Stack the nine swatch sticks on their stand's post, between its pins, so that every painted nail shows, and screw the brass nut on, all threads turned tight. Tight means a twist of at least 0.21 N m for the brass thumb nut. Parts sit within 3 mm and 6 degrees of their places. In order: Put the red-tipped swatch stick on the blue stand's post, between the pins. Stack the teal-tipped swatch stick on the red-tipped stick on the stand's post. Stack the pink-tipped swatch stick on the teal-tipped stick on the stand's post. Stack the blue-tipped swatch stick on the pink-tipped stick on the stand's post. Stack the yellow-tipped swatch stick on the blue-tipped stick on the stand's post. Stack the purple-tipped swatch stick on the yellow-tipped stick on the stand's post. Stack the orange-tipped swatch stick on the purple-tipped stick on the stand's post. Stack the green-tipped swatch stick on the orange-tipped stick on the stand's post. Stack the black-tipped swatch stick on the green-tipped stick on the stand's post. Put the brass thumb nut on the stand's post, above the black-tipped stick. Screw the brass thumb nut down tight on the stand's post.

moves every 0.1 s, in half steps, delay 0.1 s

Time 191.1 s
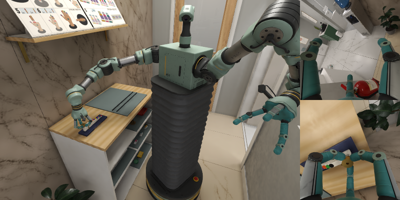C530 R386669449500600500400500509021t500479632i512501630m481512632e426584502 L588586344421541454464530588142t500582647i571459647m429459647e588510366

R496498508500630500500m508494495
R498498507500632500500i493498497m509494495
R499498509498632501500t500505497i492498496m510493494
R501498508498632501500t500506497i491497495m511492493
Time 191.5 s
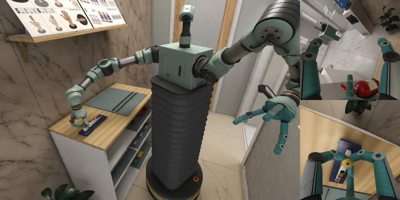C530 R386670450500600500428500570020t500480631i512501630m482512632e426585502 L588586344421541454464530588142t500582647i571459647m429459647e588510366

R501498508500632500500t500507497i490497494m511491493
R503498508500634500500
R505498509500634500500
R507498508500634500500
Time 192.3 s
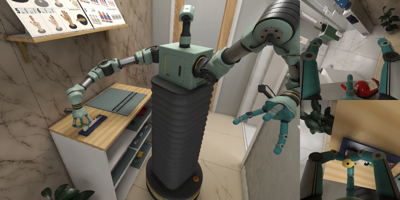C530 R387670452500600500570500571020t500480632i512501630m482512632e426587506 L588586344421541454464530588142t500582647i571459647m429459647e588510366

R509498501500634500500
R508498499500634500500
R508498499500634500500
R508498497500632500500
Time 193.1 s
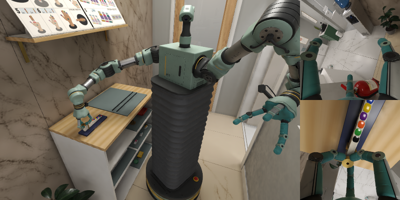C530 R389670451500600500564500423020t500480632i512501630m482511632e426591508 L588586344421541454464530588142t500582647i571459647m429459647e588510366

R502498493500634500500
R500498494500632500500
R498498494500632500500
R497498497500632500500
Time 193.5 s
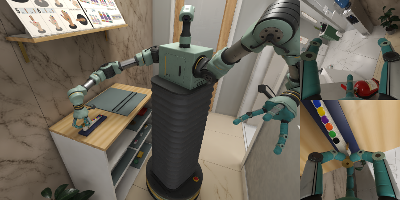C530 R389670450500600500500500400020t500479632i512501630m482511632e427593506 L588586344421541454464530588142t500582647i571459647m429459647e588510366

R497498497500626500500t500506497i492499496m507493495
R496498501498590501500t500502499i497500499m503498499
R496496506498540501500t500499500i501500500m500501500
R497496510500470500500t500498500i502501500m499501500
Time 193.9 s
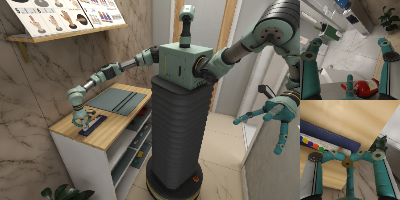C530 R388670449500600500446500416022t500479632i513501630m481512632e428595506 L588587343421541454464530588142t500582647i571459647m429459647e588510366

R496496512500416500500t500497500i503502500m497501500
R497496510500380500500
R497496510500368500500
R500496506500364500500t500499500m502499500
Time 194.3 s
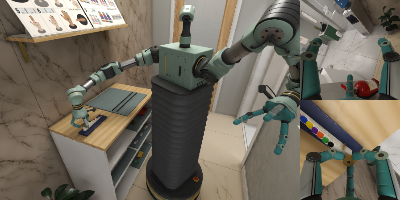C530 R387669450500600500511500401029t500476632i517505631m479513632e427593506 L588587343421541454464530588142t500582647i571459647m429459647e588510366

R500496506500362500500i498497498
R499494504500362500500t500501500
R499494504500362500500i497496497
R499496504500364500500
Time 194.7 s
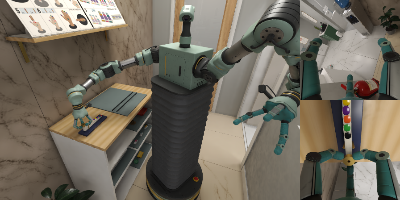C530 R388669450500600500579500439027t500476632i518505631m481511632e426590506 L588587343421541454464530588142t500582647i571459647m429459647e588510366

R497496503498362501500
R497496503500362500500i496495496
R498496501500362500500i495495496
R500496500500362500500i495495496
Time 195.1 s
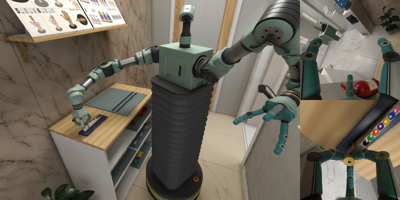C530 R387669451500600500600500505027t500476632i517504631m481511632e426588505 L588586344421541454464530588142t500582647i571459647m429459647e588510366

R500494500498362501500i495495496
R501494497498362501500i494495496
R501494497500364500500
R503494497500364500500i494496496
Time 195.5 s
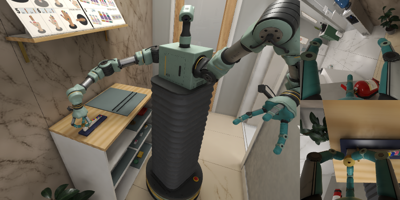C530 R387669451500600500558500582026t500477632i516502630m481511632e426587505 L587586344421541454464530588142t500582647i571459647m429459647e588510366

R503494497500362500500
R505494496500362500500i495497496
R505494496500362500500
R508494497500362500500i494497495m500500499
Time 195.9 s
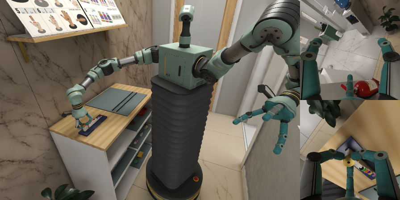C530 R387669451500600501490499600025t500477632i516502630m481511632e425585504 L587586344421541454464530588142t500582647i571459647m429459647e588510366

R508494497500362500500
R508494497500362500500
R508494499499362498500i494498495
R506494500500362500500
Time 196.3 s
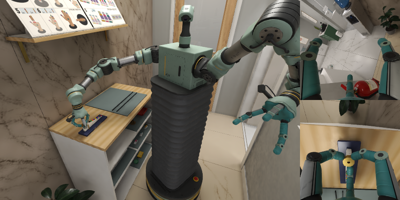C530 R387669450500600500421500562026t500476632i516502630m481511631e425583504 L587586343421541454464530588142t500582647i571459647m429459647e589510366

R507494502500362500500
R508496504500364500500i494497495
R506496504500370500500
R504496505500408500500
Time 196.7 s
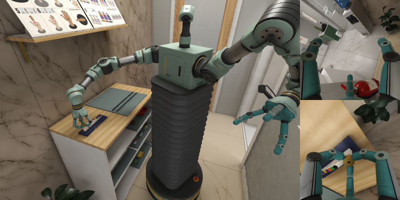C530 R387669450500600500402500478026t500476632i516504630m481512632e425582503 L588587343421541454464530588142t500582647i571459647m429459647e589510366

R504496505500450500500
hold
Ri494496495
hold
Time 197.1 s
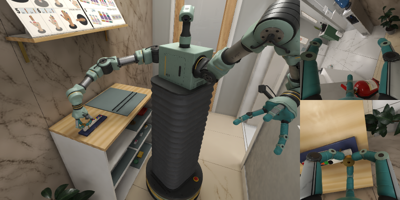C530 R387669449500600500406500465026t500476632i516504630m481512632e425582503 L588587343421541454464530588142t500582647i571459647m429459647e589510366

R501498504
Ri493495495
hold
R504496505
Rt500499499i495496495m499500500
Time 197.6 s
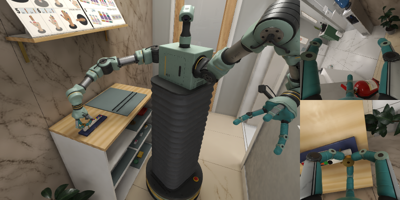C530 R387669449500600500406500465025t500476632i515503630m481512631e425582503 L588587343421541454464530588142t500582647i571459647m429459647e589510366

Rt500492500i505505498m493504501
Rt500493500i508508499m492504501
Rt500495501i510510500m494503501
Ri508509503m498501500
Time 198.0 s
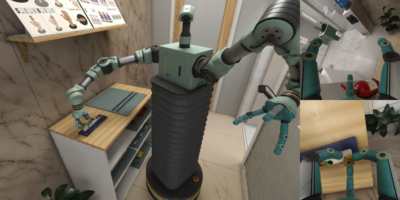C530 R387669450500600500406500465040t500470632i521509628m474515633e425582503 L588586344421541454464530588142t500582647i571459647m429459647e588510366

Ri505506504
hold
hold
Ri500500501
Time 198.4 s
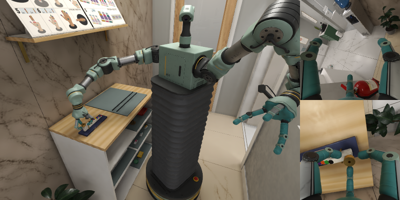C530 R387669450500600500406500465045t500469633i526515632m474515632e425582503 L587587343421541454464530588142t500582647i571459647m429459647e588510366

hold
Ri498499500m502499500
Rt500503500i496498500m504498500
Ri496498500
Rt500505500i496498500m504498500
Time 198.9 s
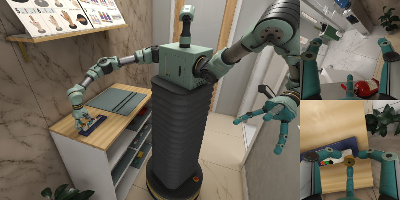C530 R387669450500600500406500465039t500472633i523514633m477514632e425582503 L588587344421541454464530588142t500582647i571459647m429459647e588510366

Rt500502499i499499499m501499499
Rt500504498i495497497m505497497
Rt500501500i500499500m500500501
Rt500502499i496497498m504498498
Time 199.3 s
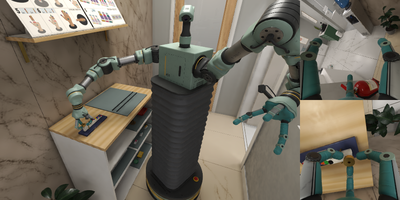C530 R387669450500600500406500465032t500475631i520512631m480512631e425582503 L588587343421541454464530588142t500582647i571459647m429459647e588510366

Rt500500501i501500502m499500502
Rt500501500i498499500m502499499
Rt500505498i494497497m507496497
R500498506500502500500t500501501i501501501m500500501
R499498509500504500500t500501501i499500501m498501501
R499496509500508500500t500498502i498499503
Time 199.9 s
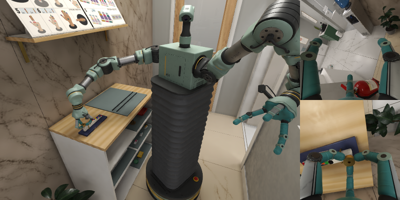C530 R387669450500600500406500466028t500477632i518510632m481511632e425582503 L588587343421541454464530588142t500582647i571459647m429459647e588510366

R500496506500512500500
R499498504500542500500t500501500i500501500
R499498504500582500500t500504498i497498497m504498498
R498500507500616500500t500507496i492496494m509495495
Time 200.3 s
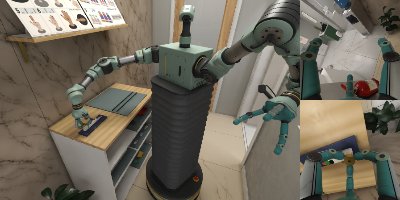C530 R387669450500600500402500480029t500477633i518510633m479512632e425583503 L588587343421541454464530588142t500582647i571459647m429459647e588510366

R500498506498630501500t500507496i491495494m509495495
R501498508498634501500t500507497i491496495m508496496
R503496508498634501500t500507497i491495495m506496497
R502496506500636500500t500508496i490495494m508495496
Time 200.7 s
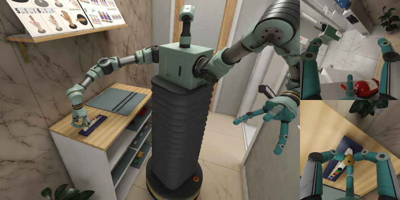C530 R387669451500600500415500552022t500479632i516508631m484509630e425583504 L588587343421541454464530588142t500582647i571459647m429459647e588510366

R502498506500636500500i490495493
R502498506500636500500
R502498506498634501500m508496495
R502498506498634501500
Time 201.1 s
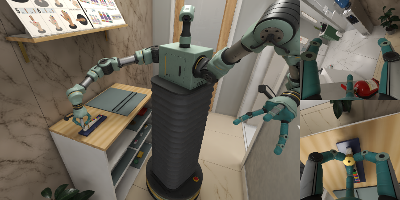C530 R387669451500600500478500598021t500479632i515508631m484509630e425584505 L588587343421541454464530588142t500582647i571459647m429459647e588510366

R501498504500634500500
R501498504500636500500
R501498504500636500500
R501498504500636500500
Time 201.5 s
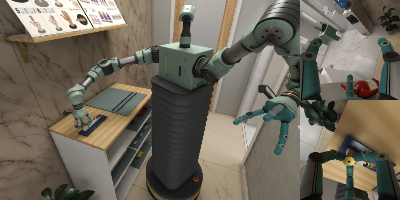C530 R388669451500600500563500578022t500480632i515509631m484509630e425586506 L588587343421541454464530588142t500582647i571459647m429459647e588510366

R501498504500634500500i491494494m509495494
R501498502500634500500
R501498502501634502500
R501498502501636502500
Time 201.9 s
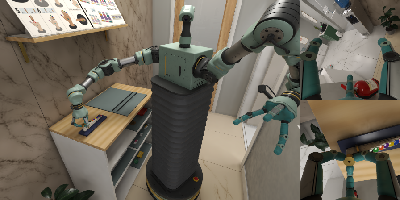C530 R388669450500600500600500510022t500480632i515509632m484510630e426587506 L588587343421541454464530588142t500582647i571459647m429459647e588510366

R499498503500636500500
R499498503500636500500
R499498503500634500500
R499498503500634500500
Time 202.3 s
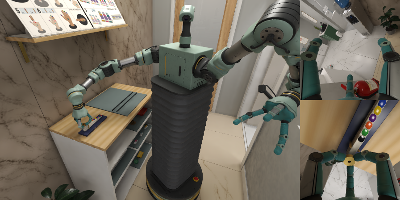C530 R388669450500600500582500443022t500480632i515509632m484510630e426589506 L588587343421541454464530588142t500582647i571459647m429459647e588510366

R499498503500634500500
R499498504500634500500
R499498504500634500500
R498498505500636500500
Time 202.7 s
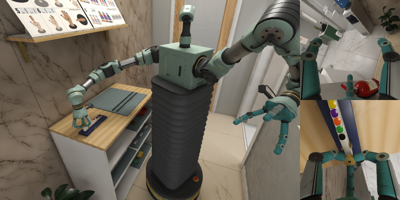C530 R387669450500600500517500401022t500480632i516509632m485510630e427591506 L588587343421541454464530588142t500582647i571459647m429459647e588510366

R498498505500632500500t500506497i492494495m507495495
R499498504500600500500t500503499i496498498m503498498
R500496506t500499500i500501500m499500500
R502496506500484500500t500498500i501501500m498501500
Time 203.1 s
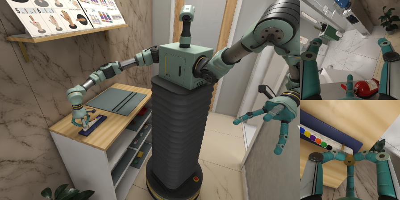C530 R387669450500600500447500415023t500480632i517509632m485510630e427593506 L588587343421541454464530588142t500582647i571459647m429459647e588510366

R503496508500424500500t500497499i501501499m497501500
R502496506500384500500i501500499
R502496506500368500500t500499500m499500500
R501496504500364500500
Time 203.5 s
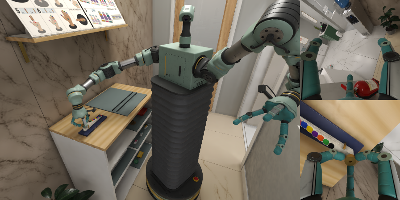C530 R387669451500600500499500400028t500477631i519511632m482511630e426591507 L588587343421541454464530588142t500582647i571459647m429459647e588510366

R503496503499364498500
R503496503499364498500i499499500m501500500
R501496502500364500500
R501496502500362500500
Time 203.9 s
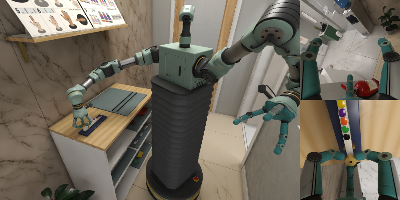C530 R387669451500600500571500430028t500477632i519510632m482511631e426589506 L588587343421541454464530588142t500582647i571459647m429459647e588510366

R503498501500362500500
R503498503500364500500m502500500
R501496504500364500500m503500500
R501498504500364500500m502500499
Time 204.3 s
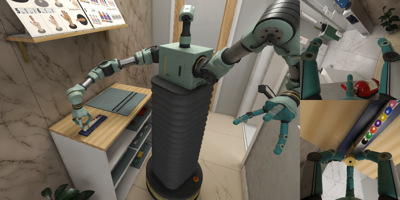C530 R387669450500600500600500494028t500477632i518510632m482511631e426587506 L588587343421541454464530588142t500582647i571459647m429459647e588510366

R501498504500364500500m503500499
R501498504500364500500m503500498
R501496504500364500500
R501496504500364500500
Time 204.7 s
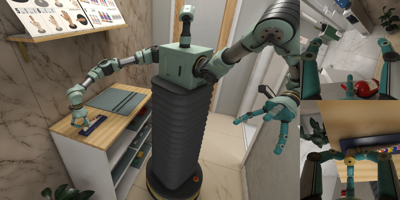C530 R387669450500600500566500575027t500477632i518510632m483511631e425585505 L588587343421541454464530588142t500582647i571459647m429459647e588510366

R499498504500364500500
R499498504499364498500m502499499
R501498502500364500500
R501496504500364500500
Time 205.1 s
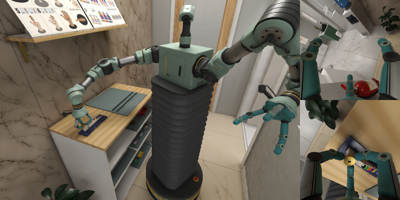C530 R387669451500600501492499600027t500477632i518510632m483511630e425584504 L588587343421541454464530588142t500582647i571459647m429459647e588510366

R501496502500364500500
R501496504499364498500
R501498502499364498500m500499500
R501498504500362500500
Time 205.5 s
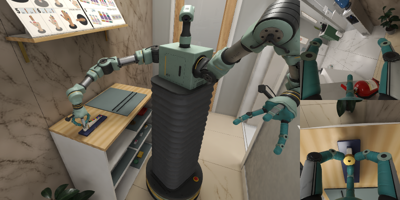C530 R387669451500600500429500571026t500477632i518510632m484510630e425583504 L588587343421541454464530588142t500582647i571459647m429459647e588510366

R501498502500362500500m500501500
R503498501500364500500m500501500
R503498503500368500500
R501496504500400500500m499500501
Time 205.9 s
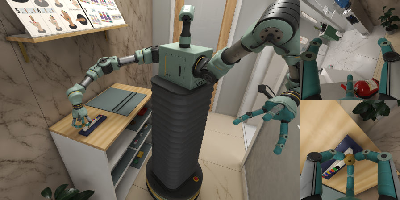C530 R387669450500600500401500488027t500477632i518510632m483511630e425582504 L588587343421541454464530588142t500582647i571459647m429459647e588510366

R501496504500444500500
Rm499500500
R503498503500496500500
hold
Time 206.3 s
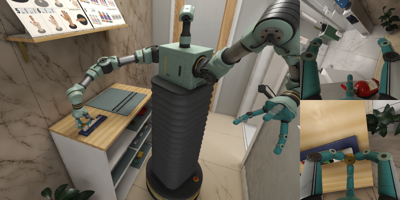C530 R387669450500600500407500464027t500477632i518511632m483511630e425581504 L588587343421541454464530588142t500582647i571459647m429459647e588510366

hold
R501500502500502500500i500500499
R503502501499504498500t500503501i501500500m499500503
R503504501499506498500t500505501m501498503
R503502501500512500500m502498502
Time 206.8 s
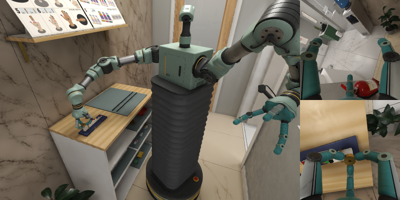C530 R387669450500600500406500465027t500478632i519511632m482511632e425582503 L588587343421541454464530588142t500582647i571459647m429459647e588510366

R501498502500542500500t500499500m504497500
R499498503498584501500t500500499i499500500m501499499
R499498503498616501500t500504497i494497497m505496496
R501498502500630500500t500509496i491495495m508494494
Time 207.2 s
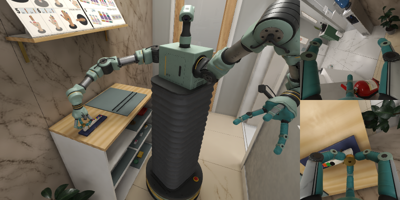C530 R387670451500600500400500504024t500479633i518510632m484510632e425583503 L588587344421541454464530588142t500582647i571459647m429459647e588510366

R501496502500634500500t500509495i490494494m509494493
R501496502500636500500t500510495m510494493
R501496504501636502500i491494494
R501496504501634502500
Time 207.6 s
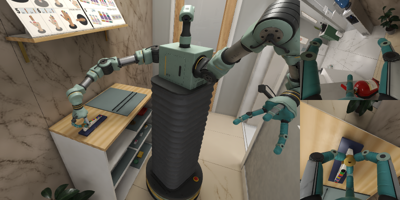C530 R387670451501600500426501567021t500481632i516510631m484509632e425584504 L588587344421541454464530588142t500582647i571459647m429459647e588510366

R501496504501634502500
R501496504498636501500
R501496504498636501500
R501496504498636501500
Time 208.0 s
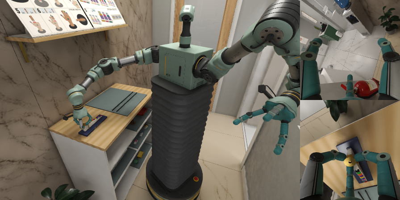C530 R388670450500600500496500600021t500481632i516510631m485509632e425585505 L588587343421541454464530588142t500582647i571459647m429459647e588510366

R501496504500636500500
R503496503500636500500
R503496503500636500500i491493494
R503496503500634500500
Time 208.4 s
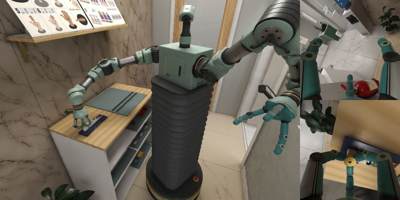C530 R388670450500600500569500572021t500481632i516510631m485509632e425586505 L588587343421541454464530588142t500582647i571459647m429459647e588510366

R503496503500634500500
R503496503500634500500
R503496503500636500500
R503496501499636498500e507522491
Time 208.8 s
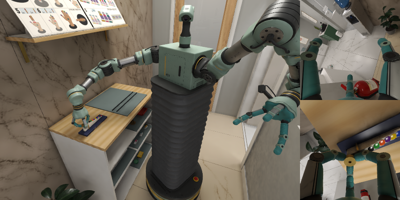C530 R388670450499600500600501501021t500481632i516510631m485509632e426587505 L587587343421541454464530588142t500582647i571459647m429459647e588510366

R503496501499636498500i492492494
R503496501500636500500
R503496501500634500500
R503496501498634501500
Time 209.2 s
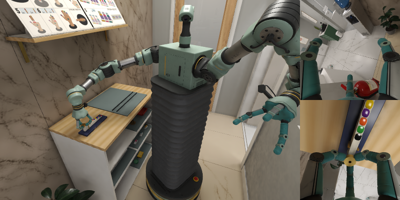C530 R387670450500600501562501422021t500481632i517509631m485509631e427590505 L587586344421541454464530588142t500582647i571459647m429459647e589510366

R503496501498636501500
R503496501500636500500t500509494i491493493m509493494
R503496501500636500500
R503496501500632500500t500508495i492494494m507494495
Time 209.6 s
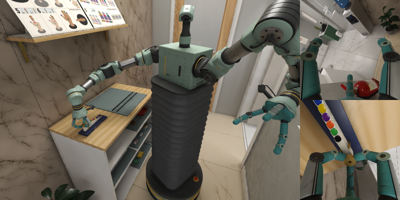C530 R387670450500600501487501401021t500481632i517509631m485509632e427592505 L587586344421541454464530588142t500582647i571459647m429459647e588510366

R503496501498598501500t500503498i497497498m503498498
Rt500499500i501500500m500501500
R505494502498484501500t500498500i502501500m499501500
R505494502500424500500t500498500i503502500m498502500
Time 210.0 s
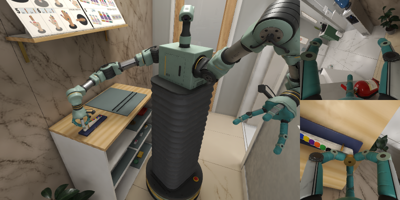C530 R387670450500600500448500415024t500479633i518509631m484509632e427593506 L587586344421541454464530588142t500582647i571459647m429459647e588510366

R505494502500384500500t500497500i503502500m497502500
R503496503500368500500t500497500m498502499
R501496504500364500500m497502499
R501496504500364500500m498501500
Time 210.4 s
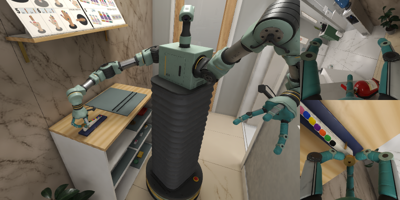C530 R387670450501600500509500400031t500476632i521511631m481511632e427591506 L588587343421541454464530588142t500582647i571459647m429459647e588510366

R501496504500364500500i501501501m498501501
R501498502500364500500
R501496502500364500500
R501496502500364500500
